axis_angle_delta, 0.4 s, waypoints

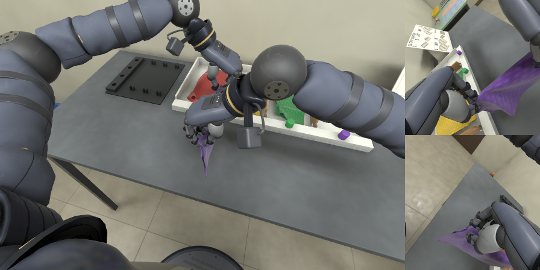R 361 109 161, 5 0 -100, -5 100 -1, 0, tips 15 44 121, 20 58 125, 5 59 125, -12 53 122, -27 55 110. L 534 114 168, 6 0 -100, -5 100 0, 0, tips 13 -33 124, 21 -46 124, 5 -47 125, -13 -47 122, -28 -49 109. Base. Head 20 52. Camera 121 26 512, 58 21 -79, 34 -94 0

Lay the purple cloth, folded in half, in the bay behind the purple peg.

right position: 0.0 0.0 1.0; rotation: 0.37 -0.71 0.60 0.3; thumb: 0.1 1.0 -0.4; index: 0.0 -1.0 -0.3; middle: 0.0 -0.4 -0.2; ring: 0.0 0.1 0.0; little: 0.0 0.0 0.0
left position: 0.0 0.0 1.0; rotation: -0.18 -0.91 -0.36 0.1; thumb: 0.3 -1.6 -0.5; index: -0.1 1.0 -0.4; middle: -0.1 0.5 -0.3; ring: 0.0 0.0 0.0; little: 0.0 0.0 0.0
base: -0.1 0.0 0.0
head: -0.6 -0.2
